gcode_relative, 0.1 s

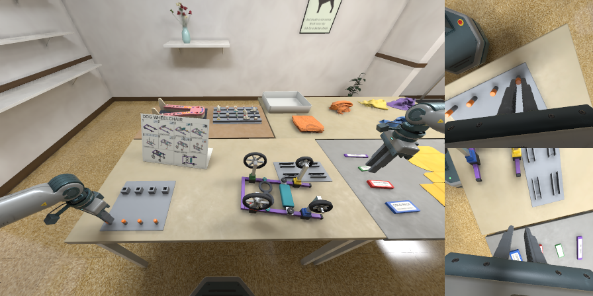R 553 -651 210, 0 0 -100, 93 -37 0, 27. L 403 503 33, 0 0 -100, 29 96 0, 13. Base. Head 0 43. Camera 137 0 710, 73 0 -68, 0 -100 0

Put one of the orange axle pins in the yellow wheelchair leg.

T2 G91 G1 X-0.1 Y0.1 Z2.1 A0.0 B0.0 C0.0 S0.0
